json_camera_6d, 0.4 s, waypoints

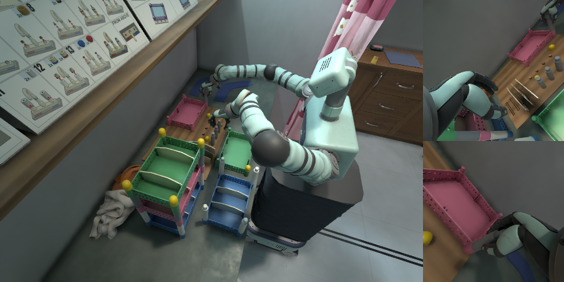R -38 -304 1335, -4 65 76, -97 -20 12, 19, tips 13 23 105, 20 54 106, 5 54 105. L 36 -66 894, -3 65 76, 92 31 -23, 38, tips 13 -14 104, 20 -64 106, 5 -65 106. Base. Camera 935, 3 -65 -76
{"right": {"position": [-0.038, -0.304, 1.335], "rotation": [-0.233, 0.735, -0.637, -0.972, -0.201, 0.125], "gripper": 0.019, "thumb": [0.013, 0.023, 0.105], "index": [0.020, 0.054, 0.106], "middle": [0.005, 0.054, 0.105]}, "left": {"position": [0.036, -0.066, 0.894], "rotation": [0.390, -0.693, 0.606, 0.920, 0.314, -0.233], "gripper": 0.038, "thumb": [0.013, -0.014, 0.104], "index": [0.020, -0.064, 0.106], "middle": [0.005, -0.065, 0.106]}, "base": [0.000, 0.000, 0.000]}

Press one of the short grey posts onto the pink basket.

{"right": {"position": [-0.036, -0.332, 1.300], "rotation": [-0.233, 0.735, -0.637, -0.972, -0.200, 0.125], "gripper": 0.033, "thumb": [0.013, 0.015, 0.105], "index": [0.020, 0.064, 0.106], "middle": [0.005, 0.063, 0.105]}, "left": {"position": [0.037, -0.066, 0.894], "rotation": [0.390, -0.693, 0.606, 0.920, 0.314, -0.233], "gripper": 0.038, "thumb": [0.013, -0.014, 0.104], "index": [0.020, -0.064, 0.106], "middle": [0.005, -0.065, 0.105]}, "base": [0.000, 0.000, 0.000]}
